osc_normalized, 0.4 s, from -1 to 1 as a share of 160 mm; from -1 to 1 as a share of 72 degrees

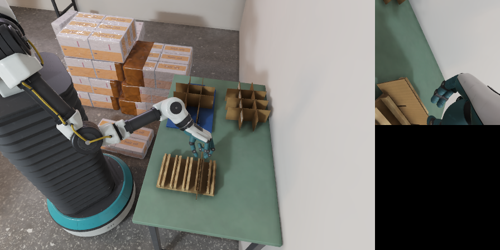R 434 -564 137, -24 -40 -88, 80 -59 5, 21, tips 15 29 124, 23 65 125, 7 65 125, -10 41 66, -21 39 59. Base. Camera 67 -929 917, 40 51 -76, 81 -58 4

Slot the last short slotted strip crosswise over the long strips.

[-0.068, -0.108, -0.035, 0.003, -0.002, -0.065, 0.56, 0.000, 0.000, 0.000, 0.000, 0.000, 0.000, 0.000, 0.000, 0.000, 0.000, 0.000, 0.000, 0.000, 0.000, 0.000, 0.000, 0.000, 0.000]
